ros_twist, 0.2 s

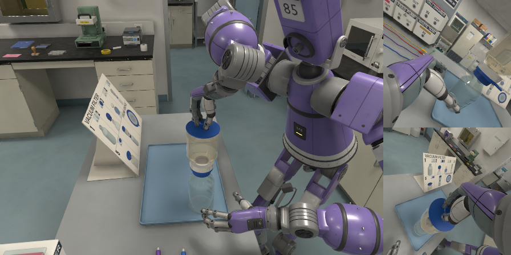R 465 -40 337, 0 0 -100, 0 -100 0, 12, tips 15 33 124, 24 59 125, 7 62 125, -10 43 56. L 465 57 108, 0 -94 -34, -100 0 0, 96, tips 15 12 123, 21 -106 124, 4 -106 125, -13 -107 121. Base. Camera 819 422 712, -47 -69 -56, -82 57 0

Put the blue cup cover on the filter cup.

right_twist: {linear: {x: 0.003, y: 0.003, z: -0.023}, angular: {x: 0.01, y: 0.05, z: 0.00}}
right_gripper: {position: 0.000}
right_thumb: {thumb_x: 0.000, thumb_y: 0.000, thumb_z: 0.000}
right_index: {index_x: 0.000, index_y: 0.000, index_z: 0.000}
right_middle: {middle_x: 0.000, middle_y: 0.000, middle_z: 0.000}
right_ring: {ring_x: 0.000, ring_y: 0.000, ring_z: 0.000}
left_twist: {linear: {x: 0.000, y: 0.000, z: 0.000}, angular: {x: 0.00, y: 0.00, z: 0.00}}
left_gripper: {position: 0.096}
left_thumb: {thumb_x: 0.000, thumb_y: 0.000, thumb_z: 0.000}
left_index: {index_x: 0.000, index_y: 0.000, index_z: 0.000}
left_middle: {middle_x: 0.000, middle_y: 0.000, middle_z: 0.000}
left_ring: {ring_x: 0.000, ring_y: 0.000, ring_z: 0.000}
cmd_vel: {linear: {x: 0.000, y: 0.000}, angular: {z: 0.00}}
